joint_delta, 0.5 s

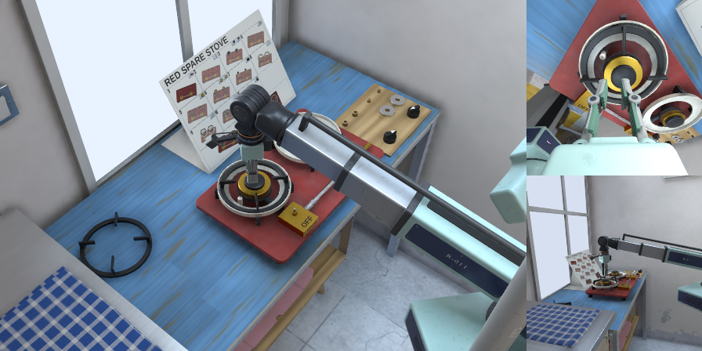R joints -48 102 129 129 0 -102 -40, 520 522 153, 1 1 -100, 100 -4 1, 22. Torso joints 536. Base. Camera -433 630 1241, 65 -9 -75, -14 -99 0

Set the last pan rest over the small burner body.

R421489541541499510580504 B500500500
